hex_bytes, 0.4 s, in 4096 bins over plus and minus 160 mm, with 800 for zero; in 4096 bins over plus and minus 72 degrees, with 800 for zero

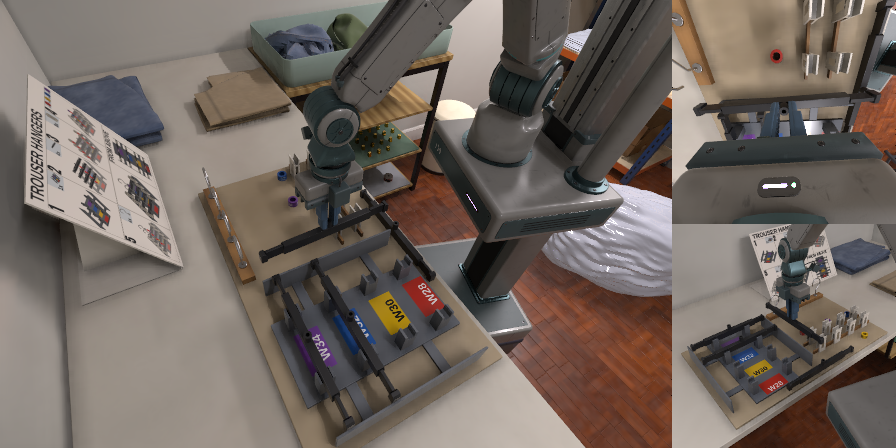R 4 517 469, 0 100 0, 86 0 51, 12. Base. Camera 647, 3 75 66, 100 -4 0

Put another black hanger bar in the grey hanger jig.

4A486764D80280447BFFF800800800
